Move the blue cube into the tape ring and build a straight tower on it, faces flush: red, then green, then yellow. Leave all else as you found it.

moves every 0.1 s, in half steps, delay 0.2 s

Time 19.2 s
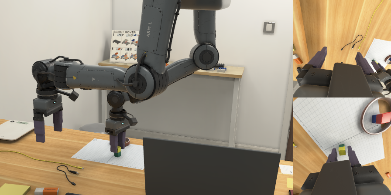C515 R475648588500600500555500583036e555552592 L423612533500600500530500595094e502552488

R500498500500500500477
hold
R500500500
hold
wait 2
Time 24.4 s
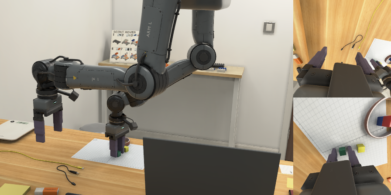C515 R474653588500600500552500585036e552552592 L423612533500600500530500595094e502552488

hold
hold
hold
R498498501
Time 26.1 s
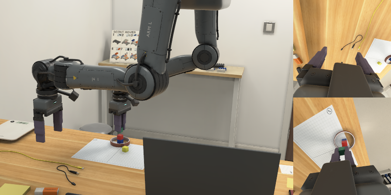C515 R475639619500600499552500585019e557552596 L423612533500600500530500595094e502552488

R498502501
hold
hold
hold
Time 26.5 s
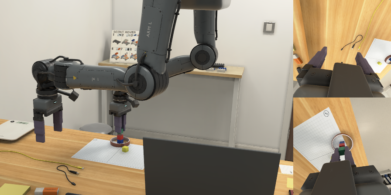C515 R475641621500600500552500585019e556553597 L423612533500600500530500595094e502552488

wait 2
R500506500501502502500
R502512499501504502500
R503512500
R500508500
hold
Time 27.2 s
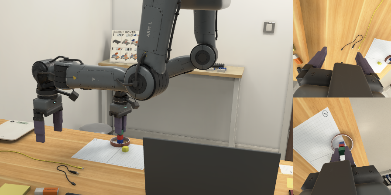C515 R475642620499600500554500584019e556553597 L423612533500600500530500595094e502552488

hold
hold
R500500500500500500517
hold
hold
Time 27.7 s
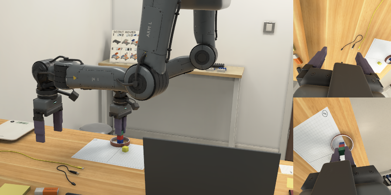C515 R475643620499600500554500584019e555553597 L423612533500600500530500595094e502552488

hold
hold
hold
R500492500
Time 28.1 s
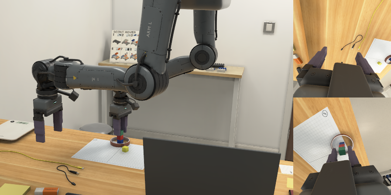C515 R475643620499600500554500584036e555553597 L423612533500600500530500595094e502552488

R500476500499500498500
R507466483
R517468451
R526486428
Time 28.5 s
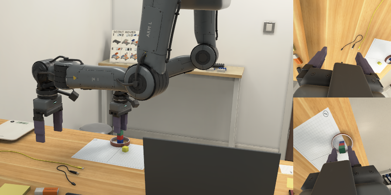C515 R475639620500600500554500584036e556553597 L423612533500600500530500595094e502552488

R527508420500502500500
R522528434
R515540455500502500500
R507540475
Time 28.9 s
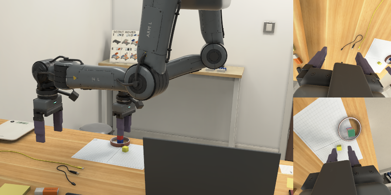C515 R480638605500600500554500584036e564551595 L423612533500600500530500595094e502552488

R503532491
R500520497
R500508500
hold
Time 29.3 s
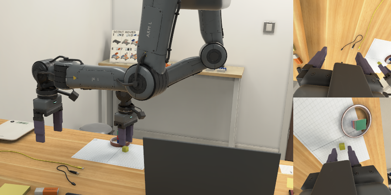C515 R482646600500600500555500584036e563551594 L423612533500600500530500595094e502552488

hold
R500500500
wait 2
R500516500
R501530502500502500500
R500528500
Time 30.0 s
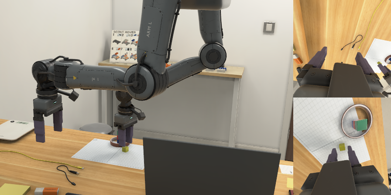C515 R482647600500600500555500584036e563551594 L423612533500600500530500595094e502552488

R498522501
R498512501
hold
R502500499
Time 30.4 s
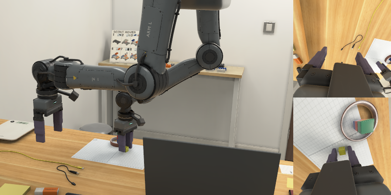C515 R482653600500600500556500583036e559552593 L423612533500600500530500595094e502552488

hold
hold
hold
hold
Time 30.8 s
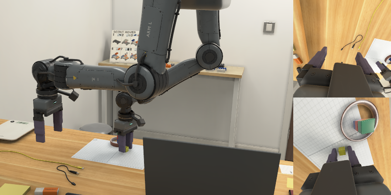C515 R482653600500600500556500583036e559552593 L423612533500600500530500595094e502552488

hold
R500500500500500500477
hold
hold
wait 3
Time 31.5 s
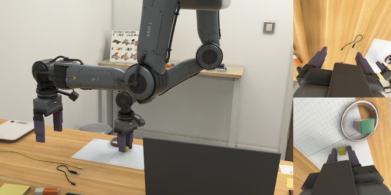C515 R482653600500600500556500583035e559552593 L423612533500600500530500595094e502552488

hold
hold
R500494500500500500492
R500482500
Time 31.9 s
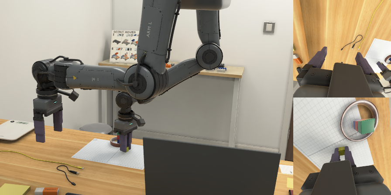C515 R482653600500600500556500583019e559552593 L423612533500600500530500595094e502552488

R500464503
R499444508
R492436523
R485438545
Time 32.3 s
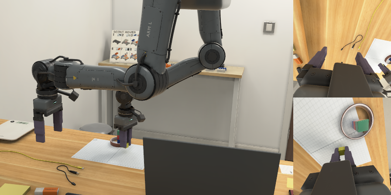C515 R482645601499600500556500583019e563551594 L423612533500600500530500595094e502552488

R477446562502498499500
R477464565
R480482558500498500500
R483498546
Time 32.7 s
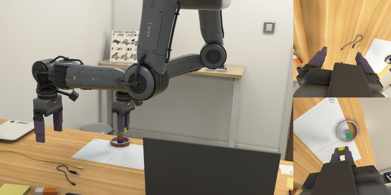C515 R478634611500600501555500584019e564551595 L423612533500600500530500595094e502552488

R487510534
R494516516
R499514506
R500508500500498500500
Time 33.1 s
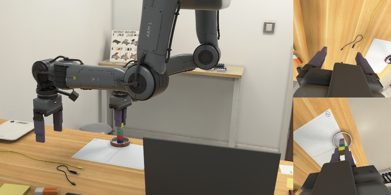C515 R475634620500600500554500584019e558552596 L423612533500600500530500595094e502552488

hold
hold
hold
hold
hold
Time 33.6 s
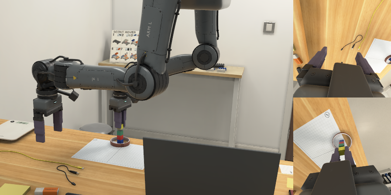C515 R475636621500600500554500584019e557552596 L423612533500600500530500595094e502552488

hold
R502506499
R502510499500498500500
R499510498
R500508500
hold
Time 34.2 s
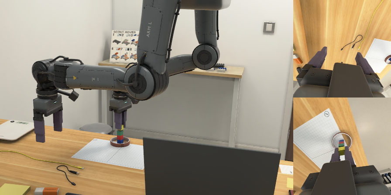C515 R475637620500600500553500585019e557552596 L423612533500600500530500595094e502552488

hold
R500500500
hold
R500500500500500500531
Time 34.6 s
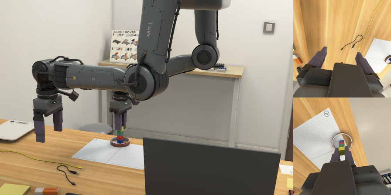C515 R475638620500600500553500585019e557552596 L423612533500600500530500595094e502552488

hold
hold
hold
hold
hold
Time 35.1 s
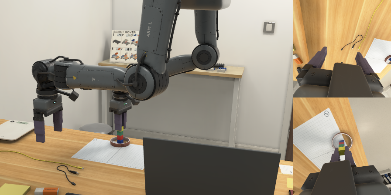C515 R475638620500600500553500585026e557552596 L423612533500600500530500595094e502552488

R500498500
R500488500
R500474500
R504454499
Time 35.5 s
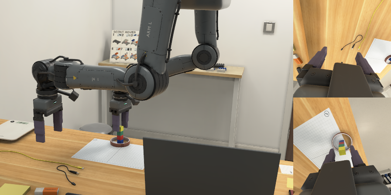C515 R475637620500600500553500585050e557552596 L423612533500600500530500595094e502552488

R512438496
R526434492
R539440490
R541448489
